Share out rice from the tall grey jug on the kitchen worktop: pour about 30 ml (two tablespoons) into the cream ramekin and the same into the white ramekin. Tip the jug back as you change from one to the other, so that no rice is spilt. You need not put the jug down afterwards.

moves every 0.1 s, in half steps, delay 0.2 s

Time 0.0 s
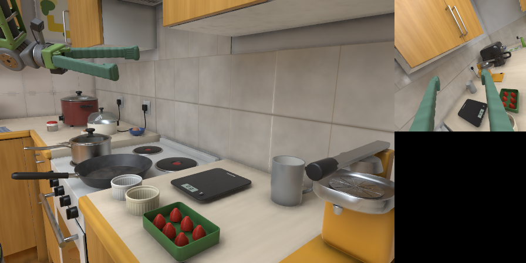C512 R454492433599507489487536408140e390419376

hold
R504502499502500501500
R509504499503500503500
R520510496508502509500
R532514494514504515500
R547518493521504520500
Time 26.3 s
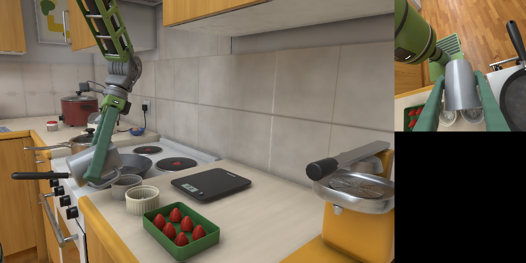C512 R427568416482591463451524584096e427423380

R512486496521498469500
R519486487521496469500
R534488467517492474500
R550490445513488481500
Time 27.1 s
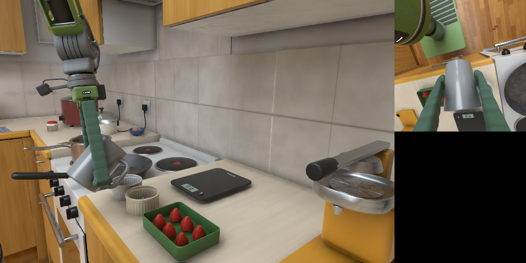C512 R441565401514598488448518583096e420404358

R524508462474494521500
R506508481473498525500
R496508492473498525500
R495508496475500525500
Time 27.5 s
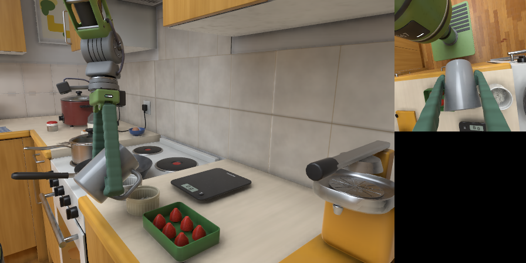C512 R447567392499596471440522577096e430409363

R497508497475500525500
R499504497476500526500
R500502500480500521500
R501502498484500516500
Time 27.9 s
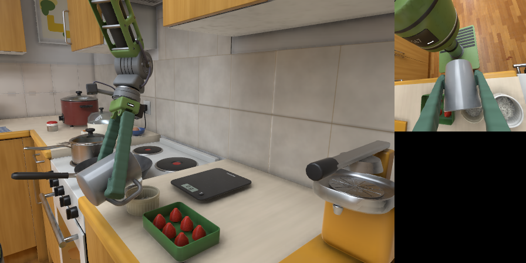C512 R446569391481586453435525572096e439422375

R499500497489500509500
R500500500494500506500
hold
R500498500
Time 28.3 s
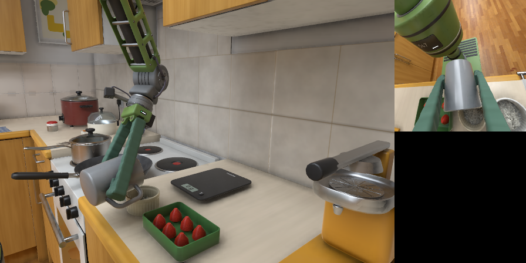C512 R446569391474579445432526569096e443429380

hold
hold
hold
R500498500497500503500
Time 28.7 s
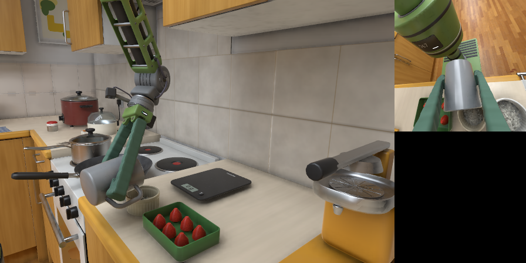C512 R446569391473579445432525569096e443430380

R502496501492500506500
R503494503488500511500
R503490503484500516500
R503486503481500519500
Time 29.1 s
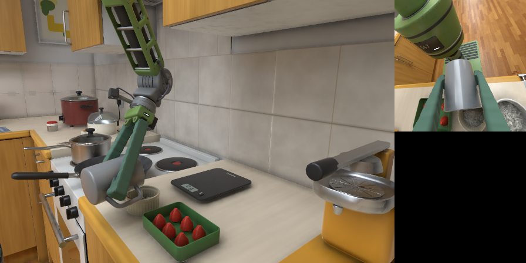C512 R446568391470574440431526568096e445434383

R503484503482500517500
R501486503487500513500
R505490504493500508500
R522500522496500505500
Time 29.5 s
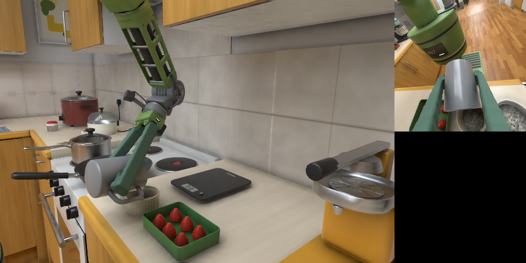C512 R447565392461562432428526564096e450445388

R535508535
R508502507
R472492469
R469488468
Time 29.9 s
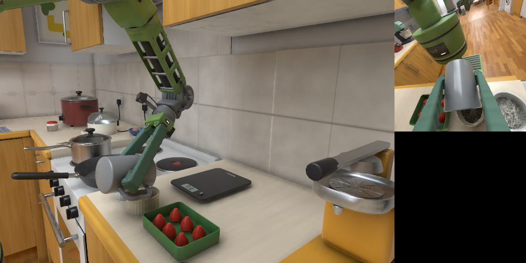C512 R451566396459559430427525564096e452452390

R489494490501500498500
hold
R501498503
hold
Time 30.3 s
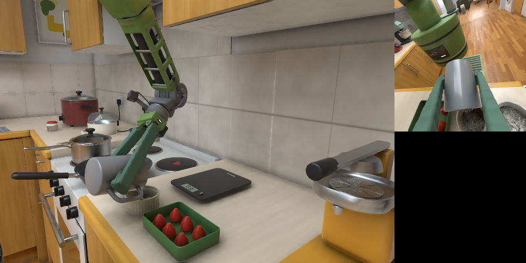C512 R447565392460560430427526564096e450447388

hold
hold
hold
hold
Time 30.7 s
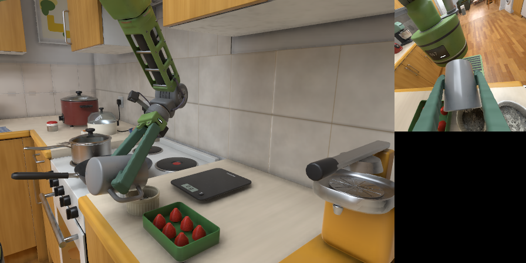C512 R447565392460560430427526564096e450447388

hold
hold
hold
hold
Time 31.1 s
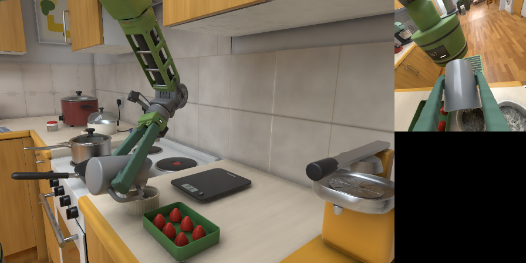C512 R447565392460560430427526564096e450447388

R522504522
R538508538
R510502508
R472492469
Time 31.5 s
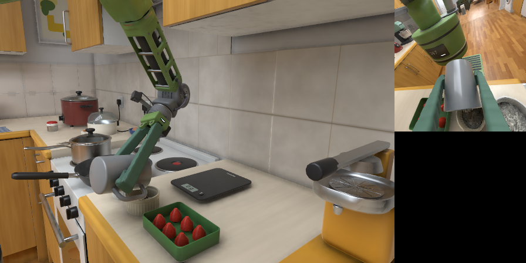C512 R451566397460560430427526564096e452452390

R469488468
R489494490
hold
hold
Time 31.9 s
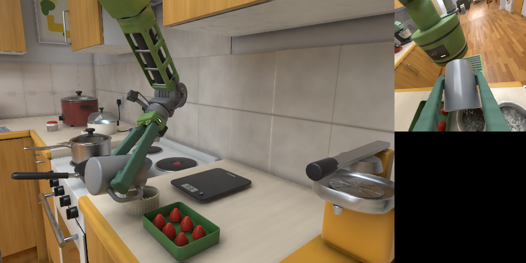C512 R447565392460560431427526564096e450446388

hold
hold
hold
hold
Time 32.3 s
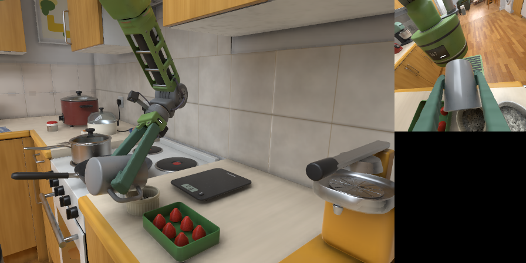C512 R447565392460560430427526564096e450447388

hold
R500502500503500497500
R498506499509500492500
R497510497513500487500
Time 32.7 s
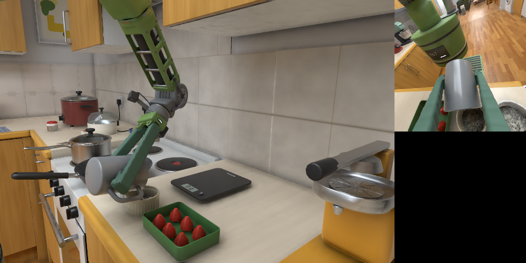C512 R447565392460560431428526564096e450446388

R497512497513500486500
R498510499512500489500
R500504500508500494500
R500500500503500497500
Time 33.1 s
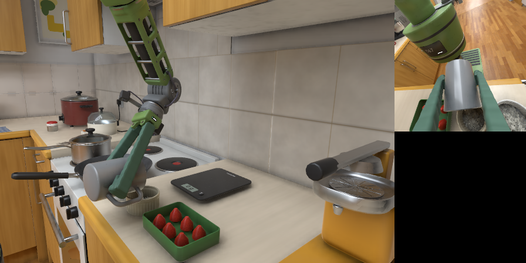C512 R446568392466570437430526566096e447439385

hold
hold
hold
hold
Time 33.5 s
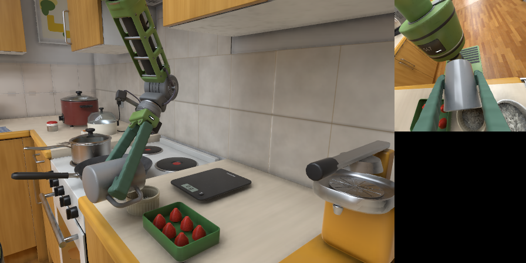C512 R446568392467571438430526567096e446438385

R502494501497500503500
R502490501494500506500
R503488503490500511500
R503484503487500514500
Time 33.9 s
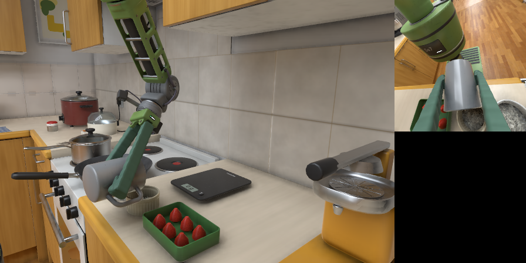C512 R446567392465569436430526566096e447439385

R503486503488500511500
R504492506491500508500
R522500522
R535508535
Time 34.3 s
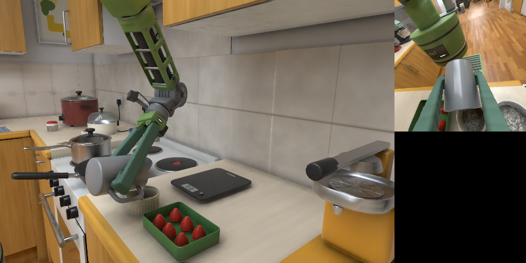C512 R448565393460559430427525564096e450447389

R508502507
R472492469
R470488469
R489494490
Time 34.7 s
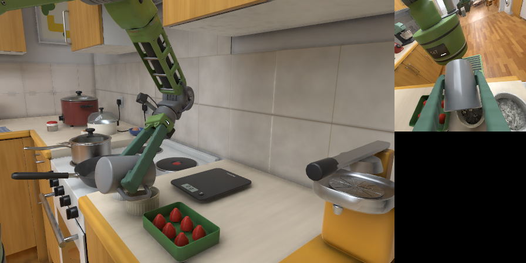C512 R448565393459559430427525564096e451449389

hold
hold
hold
hold
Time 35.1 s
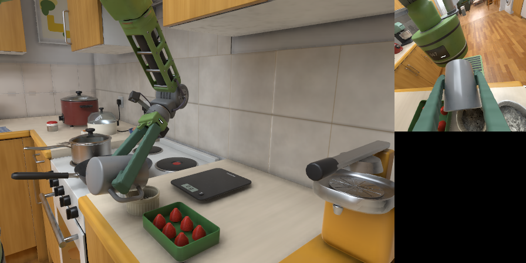C512 R447565392459559430427526564096e451448389

hold
hold
R522504522499500502500
R538506538497500501500
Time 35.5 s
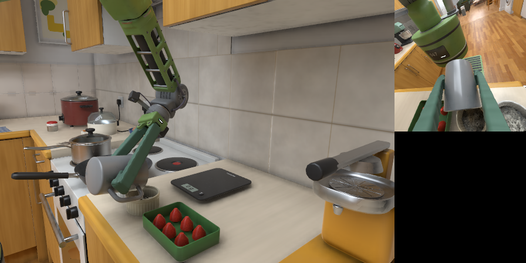C512 R447565392460559430427525564096e451447388

R511500510
R472492471
R469488468
R489494488
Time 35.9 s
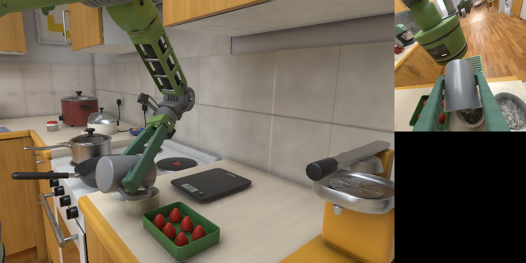C512 R448565394459558429427526563096e451450389

hold
hold
hold
hold
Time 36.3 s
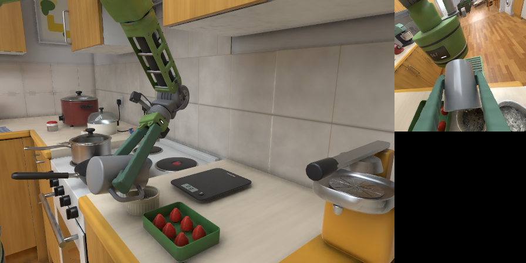C512 R447564392459558429427526563096e451449389

hold
hold
hold
hold
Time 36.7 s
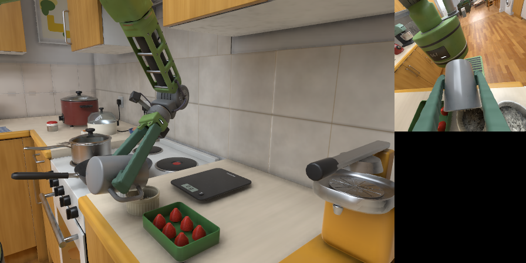C512 R447564392459558429427526563096e451448389

hold
hold
R499500502503500497500
R499500502506500494500
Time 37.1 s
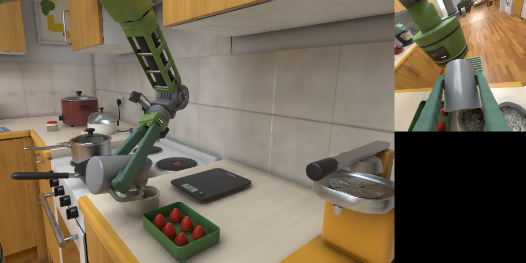C512 R447565392459558430427526564096e451448389

R499502497512500489500
R499506497518500485500
R499506497522500480500
R498506499525500475500
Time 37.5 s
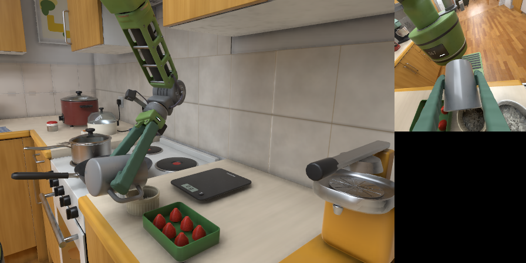C512 R447566392464567435429526566096e448441386

R498506499526500473500
R498504499525500475500
R500502500525500475500
R501498503525500475500
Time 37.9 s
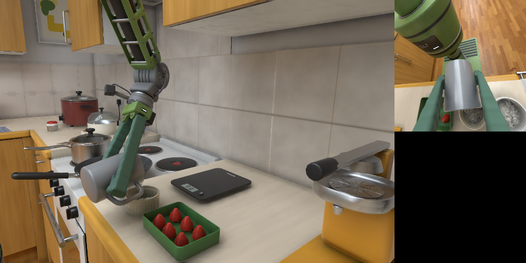C512 R446568391478583449434526571096e440424377

R501494503525500475500
R503492503525500475500
R504488508525500475500
R501484511525500477500
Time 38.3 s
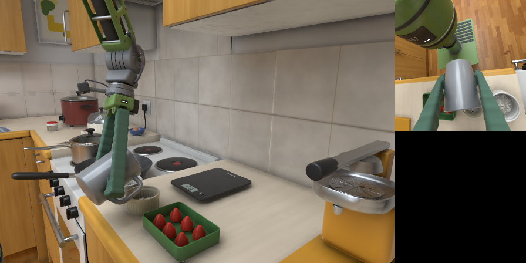C512 R447568392496594467439523576096e431411366

R498482518525500477500
R497480527525500475500
R494478530523500476500
R492476531522500478500
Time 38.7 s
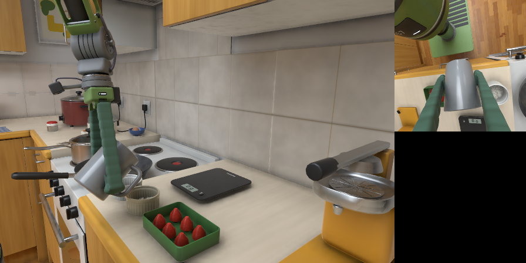C512 R447564396514598487443519580096e422402356

R491478533520500479500
R491478533518500483500
R490480530518500483500
R492480531518500483500
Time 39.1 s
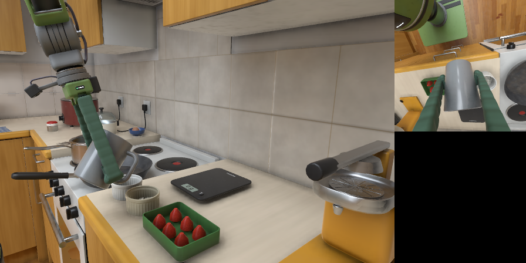C512 R445560403530595502446515583096e415399351

R489478532516500484500
R490478537516500484500
R490478537519500481500
R488476536521500482500
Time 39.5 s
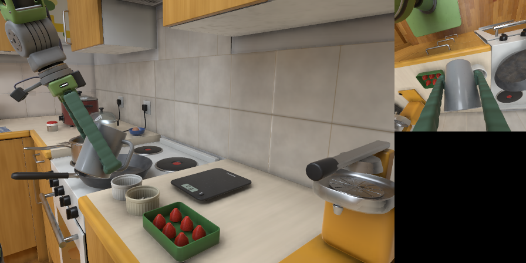C512 R443555410542590514447511584096e409398349

R487474538521500482500
R490476537518500483500
R491480533516500484500
R492484525513500487500
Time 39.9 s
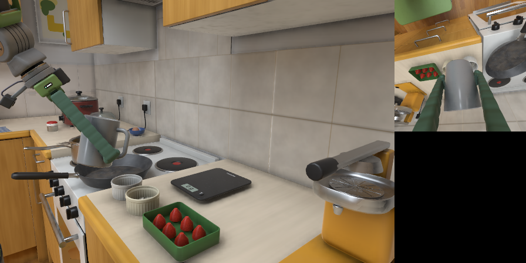C512 R440550419554580527448506585096e402399351

R494488517509500492500
R496490511506500496500
hold
hold
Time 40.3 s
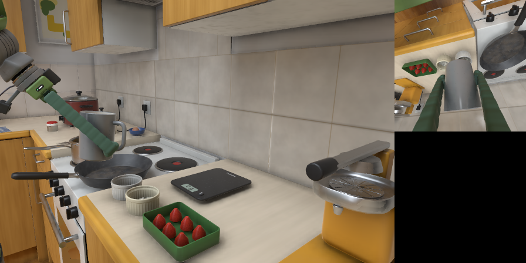C512 R439548423559574533449503586096e399401353

hold
hold
hold
hold
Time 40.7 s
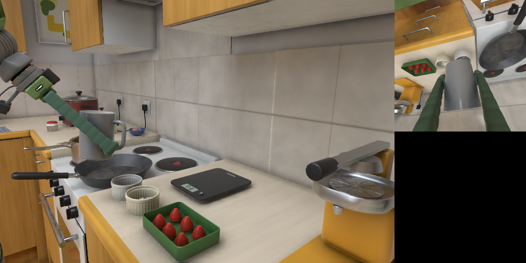C512 R439548423559573533449503586096e399401354

hold
hold
hold
hold
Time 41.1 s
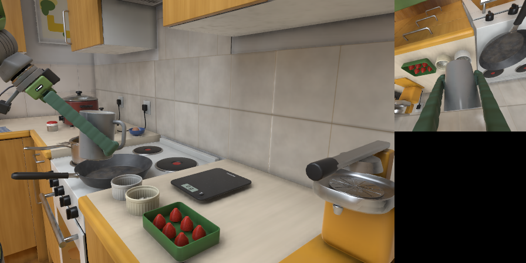C512 R439548423559573533449503586096e399401354

hold
hold
hold
hold
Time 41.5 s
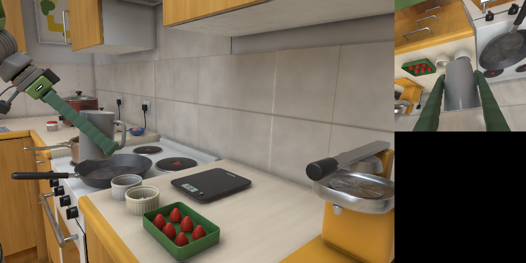C512 R439548423559573533449503586096e399401354

hold
hold
hold
hold
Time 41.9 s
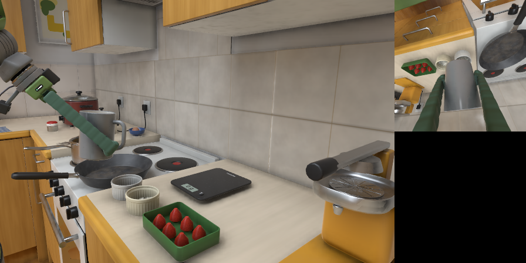C512 R439548423559573533449503586096e399401354

done
